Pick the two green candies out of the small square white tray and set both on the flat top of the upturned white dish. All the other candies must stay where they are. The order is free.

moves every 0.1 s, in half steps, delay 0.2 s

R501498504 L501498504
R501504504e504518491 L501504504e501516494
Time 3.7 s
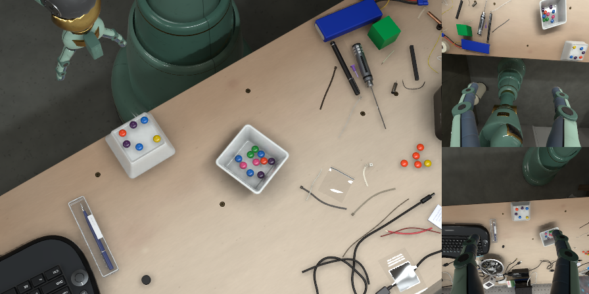C570 R458703354500600500584500554083t500451596i500549597e413676396 L524697393500600500416500446083t500550596i500451597e561664444

R501518504e505552483 L501520504e506544487
R500536502e506578478 L502536502e509566482
R500544502e508584478 L502544502e509572482
R501544504e507578482 L501544504e507570484
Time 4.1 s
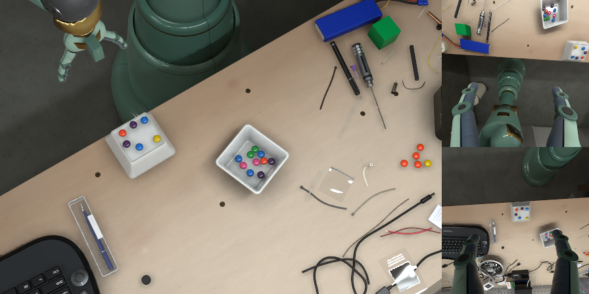C570 R458707354500600500584500554083t500450596i500549597e414686393 L525701393500600501416501446083t500550596i500451597e563672442

R501536506e508562488 L499536506e503564485
R499520504e507536493 L499522506e502550487
Le498524490
R501498504
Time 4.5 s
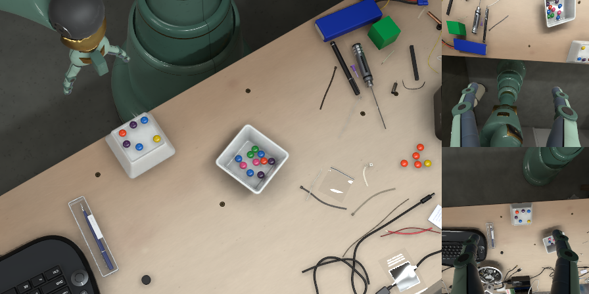C570 R458715354500600500584500554083t500450596i500549597e414700391 L524709393500600501416500446083t500550596i500451597e564685439

hold
hold
R509504502t500503500i500495500 L503500504
R519512502500502500500t500512500i500488500 L503498505e501494504
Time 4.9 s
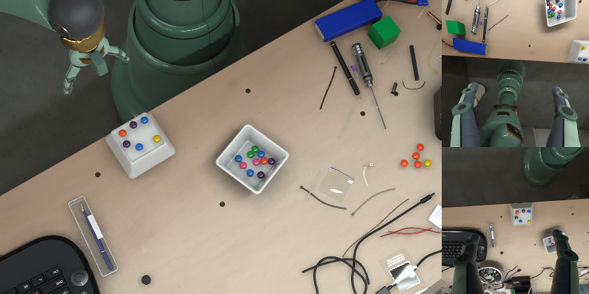C570 R458715354500600500584500554083t500450596i500549597e414700391 L524709394500600500416501446083t500550596i500451597e564686439

R533520500500506500500 L504498507e502488508
R542526498500508500500t500510499i500490499 L506498509e504488509
R550534496500510500500t500507500i500489500 L508500511e504490509
R556538495498512500500t500506500i500489500 L508500511e506494509
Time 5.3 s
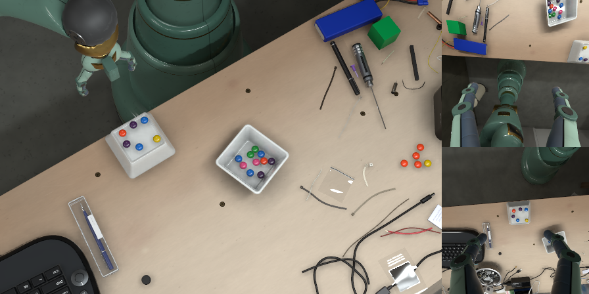C570 R464720353500600501586500551063t500462597i500537597e417700389 L525709394500600501416500446083t500550596i500451597e565683441

R558538495500512500500t500505500i500488500 L509498513e506492511
R558538495500512500500t500505500i500488500 L511498514e509490513
R558540495500512500500t500506500i500488500 L513500516
R558540495500512500500t500507500i500489500 L514498518
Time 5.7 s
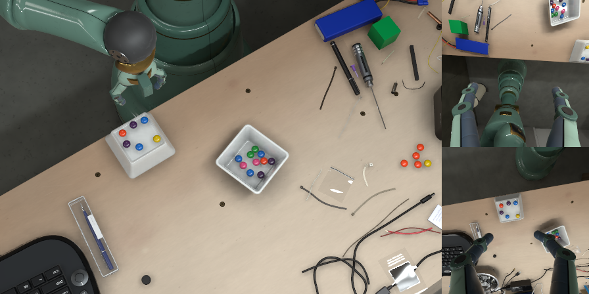C570 R476728351500600501590500543044t500469596i500524597e424700384 L527709396500600501416501446083t500550596i500451597e567681443

R558540495500512500500t500508500i500494500 L516498517
R558538495498512498500t500512500i500496500 L516498517
R558538495498512498500t500508500i500498499 L514500518
R556538495500512500500t500508498i500486495 L512500518
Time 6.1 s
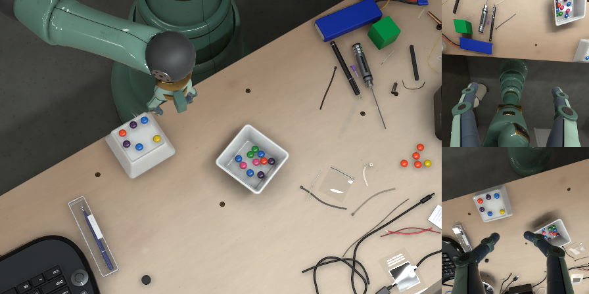C570 R489737349500600500594500535025t500479597i500514597e434701380 L530709399500600501416500446083t500550596i500451597e570681446

R556540495500512500500t500504500i500499500 L511498514
R556540495500512500500t500509497i500489496 L513498514
R556542495500512500500t500501501i500506502 L511498512
R554544495500512500500 L509500513
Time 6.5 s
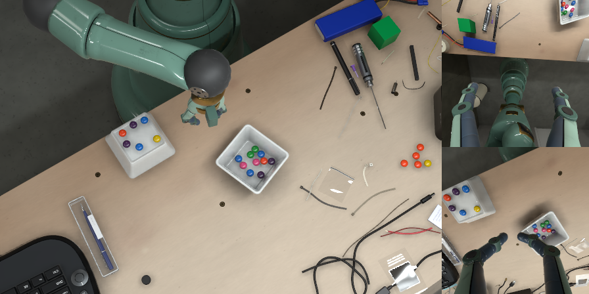C570 R501746348500600501597500526009t500487596i500508595e445704377 L533709402500600500416500446083t500550596i500451597e572682449

R552542496498510500500 L508500511
R548540497498510500500 L508498511
R538536497500508500500 L506498509
R530530498500506500500 L504498507
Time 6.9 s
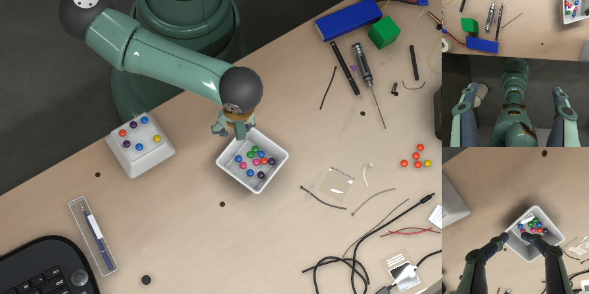C570 R513756346499600500598501518014t500487597i500512597e457708376 L535709403500600501416500446083t500550596i500451597e574682450

R522520500500504498500 L501500506
R515514501 L501500506
R506506501
hold
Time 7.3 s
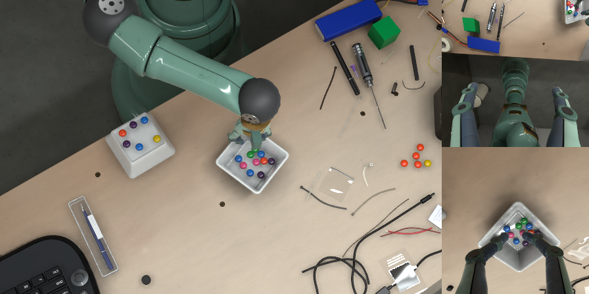C570 R518761345500600501599500515015t500487597i500513597e463711376 L535709404500600501416500446083t500550596i500451597e575682451

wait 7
R499496506 L499498506
hold
hold
L500498502
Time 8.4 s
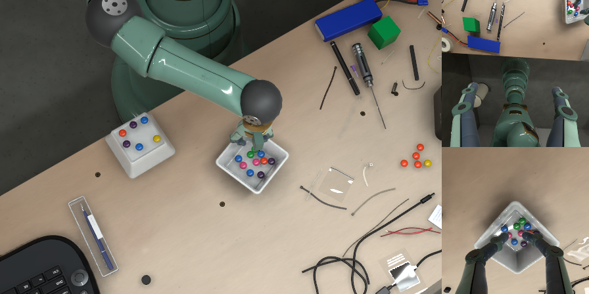C570 R518761345500600501599500515015t500487597i500513597e463711376 L535709405500600501416500446083t500550596i500451597e575682451

hold
hold
hold
hold
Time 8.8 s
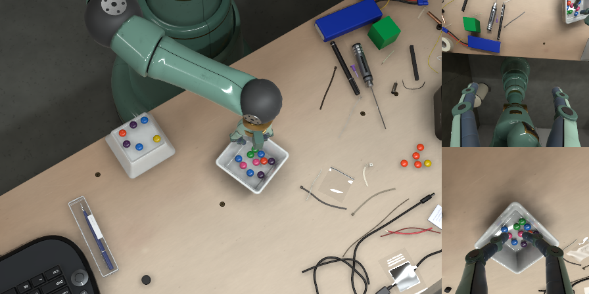C570 R518761345500600501599500515015t500487597i500513597e463711376 L536709404500600501416500446083t500550596i500451597e575682451

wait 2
R498502502t500505500i500495500
R500506502500502500500
R502514500t500506500i500495500
R502520498500504500500t500506500i500495500
R500520498t500506500i500495500
R500518498498504500500t500505500i500495500
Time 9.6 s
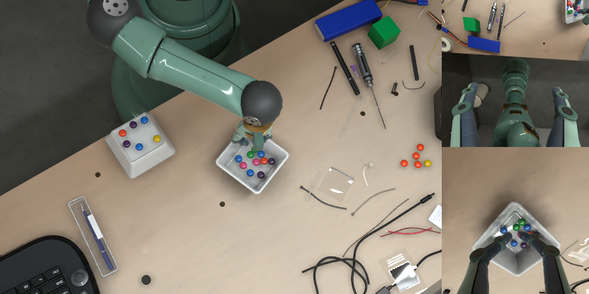C570 R519764345500600501599500514005t500492597i500508597e464713376 L536709404500600501416500446083t500550596i500451597e575682451

R500514500t500502500
R500510502t500502499i500497499
R500508502t500503498i500496498
R500508502
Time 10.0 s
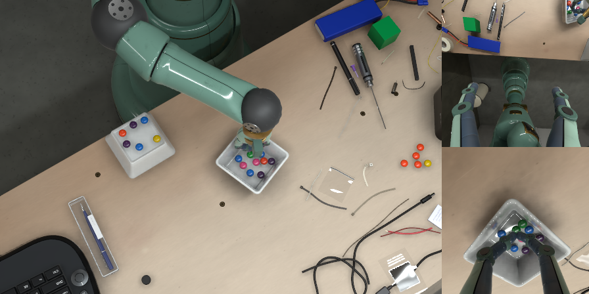C570 R519768344500600500599500511000t500496597i500505598e465715376 L536709404500600501416500446083t500550596i500451597e575682451

R498506502t500503499
R499504504
R499504504
hold
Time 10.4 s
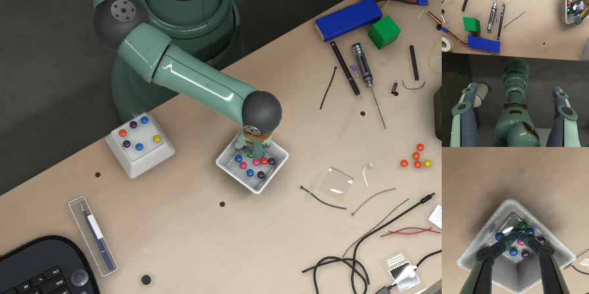C570 R519770344500600500599500511000t500497597i500505597e465716377 L536709404500600501416500446083t500550596i500451597e575682451

R498500500
hold
R499500496
R500500492
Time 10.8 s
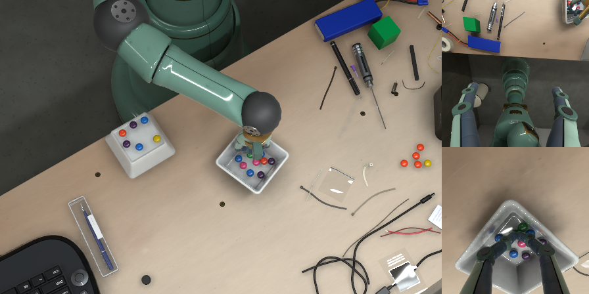C570 R519770343500600500599500511000t500497597i500505597e466716377 L536709405500600501416500446083t500550596i500451597e575682451

R500500490
R500500490
R499498496
R498494500
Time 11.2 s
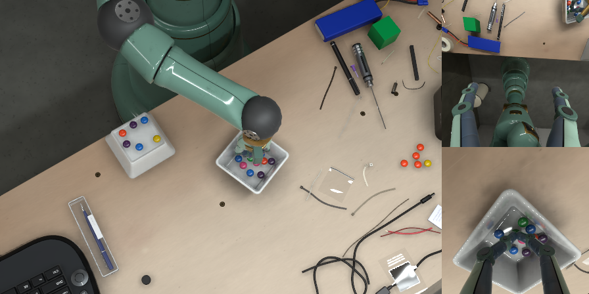C570 R519770341500600500599500511000t500497597i500505597e468716377 L536709405500600501416500446083t500550596i500451597e575682451

R498486502
R498478502
R496472503 L499498504
R496466503
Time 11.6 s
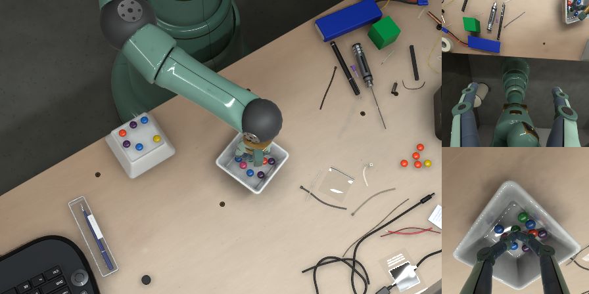C570 R519769341500600500599500511000t500497597i500505597e468715377 L536709404500600501416500446083t500550596i500451597e575682451

R496470503
R497480505
R499488504
hold
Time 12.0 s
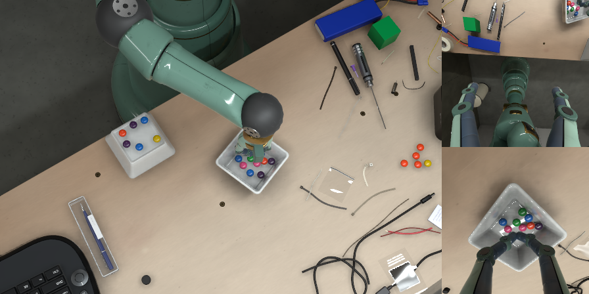C570 R519763340500600500599500511000t500497597i500505597e466712377 L536709405500600501416500446083t500550596i500451597e575682451

hold
hold
hold
R499508506500488500500
R498516509500476500500
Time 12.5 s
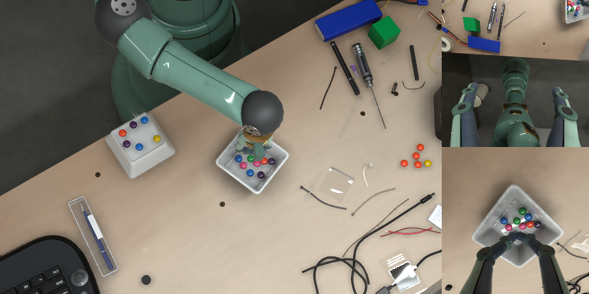C570 R519762341500600500599500511000t500497597i500505597e466712377 L536709405500600501416500446083t500550596i500451597e575682451

R496520511500470500500
R498522511500468500500
R498522511500468500500
R498520509498470500500
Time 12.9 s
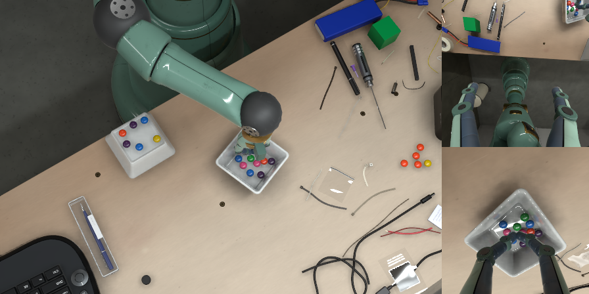C570 R518766342500600500595500532000t500497597i500505597e466714377 L536709405500600501416500446083t500550596i500451597e575682451

R497516507498482500500
R499514504500492500500
R502508500
R504502497
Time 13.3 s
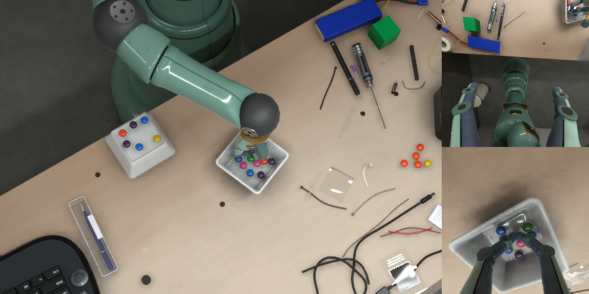C570 R518771343500600500589500545000t500497597i500505597e465716377 L536709405500600501416500446083t500550596i500451597e575682451

R503498495
R504498497
R502496500
hold
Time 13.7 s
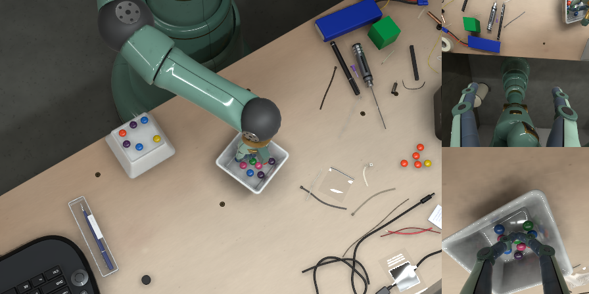C570 R519771341500600500589500545000t500497597i500505597e467717377 L536709405500600501416500446083t500550596i500451597e575682451

R497492505
R497488505
R499482504
R500476502500494500500
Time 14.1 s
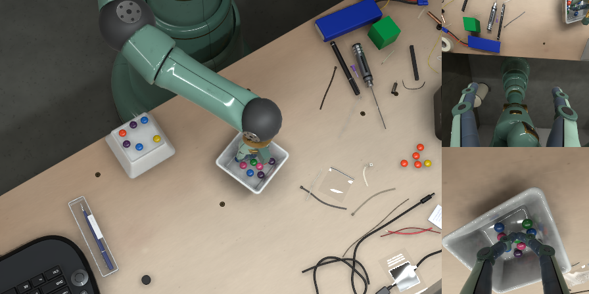C570 R519770341500600500589500545000t500497597i500505597e467716377 L536709405500600501416500446083t500550596i500451597e575682451

R500472502500474500500
R500472500500456500500
R500474500500454500500
R500480500500462500500
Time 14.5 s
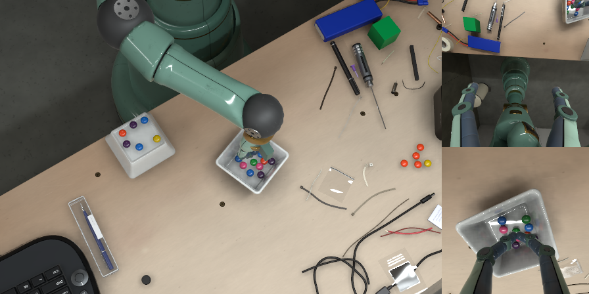C570 R519765341500600500580500560000t500497597i500505597e467714377 L536709405500600501416500446083t500550596i500451597e575682451

R500488500500476500500
hold
hold
R499498504
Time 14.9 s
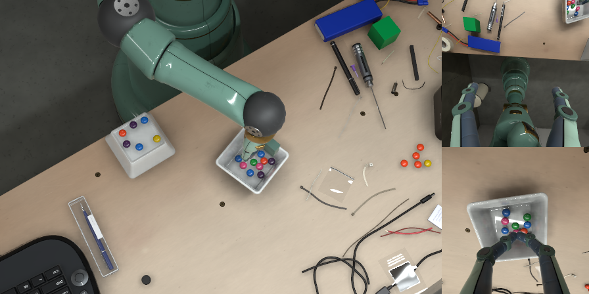C570 R519762340500600500567500574000t500497597i500505597e468713377 L536709405500600501416500446083t500550596i500451597e575682451

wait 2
Rt500502499
Rt500496502i500503502
Rt500479505i500518504
Rt500468504i500530503
Rt500462498i500538498
Rt500473496i500530496
